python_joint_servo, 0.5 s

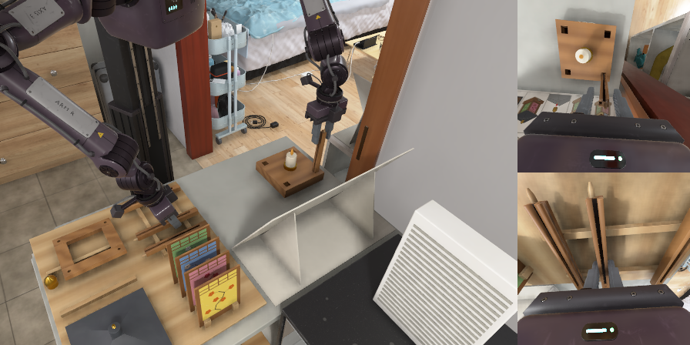R joints 69 83 -120 106 -26 -1 -140, 334 -350 28, 17 30 -94, -90 44 -2, 15. L joints 98 1 -128 62 -58 24 -51, 577 36 163, 0 0 -100, 43 90 0, 36. Torso joints 879. Base. Camera 826 -838 814, -34 66 -67, 87 49 4
right.servo_j([1.207, 1.452, -2.102, 1.852, -0.453, -0.013, -2.435])
right.gripper.move(0.015)
left.servo_j([1.710, 0.011, -2.241, 1.074, -1.019, 0.422, -0.882])
left.gripper.move(0.036)
torso.move(0.879)
base.move(0.000, 0.000, 0.000)

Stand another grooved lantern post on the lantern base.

right.servo_j([1.252, 1.509, -2.034, 1.921, -0.570, 0.044, -2.220])
right.gripper.move(0.000)
left.servo_j([1.825, 0.042, -2.174, 1.164, -1.111, 0.462, -0.843])
left.gripper.move(0.041)
